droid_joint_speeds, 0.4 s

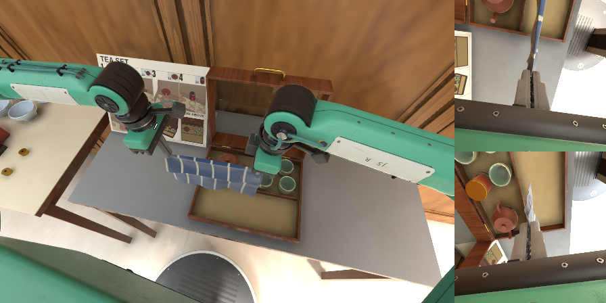R joints 95 40 -86 125 -82 84 -10, 437 -91 1043, -2 16 -99, -99 -10 0, 3. L joints 95 50 -85 133 98 -85 0, 407 145 1044, 0 -16 -99, -99 -10 1, 2. Torso joints 640. Base. Camera 193 -109 1507, 49 19 -85, 32 -95 -2

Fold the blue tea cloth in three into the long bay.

[-0.13, 0.49, -0.01, 0.01, -0.06, 0.02, -0.48, 0.95, -0.10, -0.57, -0.08, -0.28, -0.20, 0.06, 0.28, 1.00, 0.000, 0.000, 0.000, 0.000]
